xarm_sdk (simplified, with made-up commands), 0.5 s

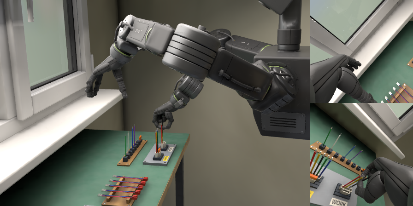R 489 -86 84, 8 -2 -100, 99 -8 8, 0, tips 15 32 91, 16 43 92, 6 38 52, -9 36 46, -19 36 42. L 509 254 293, 0 0 -100, -100 0 0, 81, tips 13 10 103, 18 -89 104, 3 -90 105, -11 -90 102, -24 -88 86. Base. Camera -51 1232 546, 38 -89 -24, -92 -39 -3
right.set_servo_cartesian([489.3, -86.4, 84.4, 175.4, 0.5, 85.1])
right.set_gripper_position(0)
right.move_thumb(14.6, 32.4, 90.6)
right.move_index(15.9, 43.3, 92.1)
right.move_middle(5.7, 37.9, 51.7)
right.move_ring(-9.0, 36.5, 46.3)
right.move_little(-18.6, 35.9, 42.0)
left.set_servo_cartesian([509.0, 253.6, 293.3, 179.9, -0.1, -90.0])
left.set_gripper_position(850)
left.move_thumb(12.6, 10.3, 103.3)
left.move_index(17.7, -89.0, 104.3)
left.move_middle(3.3, -89.5, 105.2)
left.move_ring(-10.5, -90.1, 102.1)
left.move_little(-23.7, -87.9, 85.7)
base.move(0.0, 0.0, 0.0)

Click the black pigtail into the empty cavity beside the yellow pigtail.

right.set_servo_cartesian([489.0, -84.5, 77.9, 175.8, 1.3, 84.6])
right.move_thumb(15.7, 41.7, 85.4)
right.move_index(18.2, 33.4, 85.0)
right.move_middle(5.6, 38.0, 52.4)
right.move_ring(-9.2, 36.6, 46.1)
right.move_little(-18.6, 34.8, 42.1)
left.set_servo_cartesian([509.1, 253.7, 293.2, 179.9, 0.0, -90.0])
base.move(0.2, -0.2, 0.0)
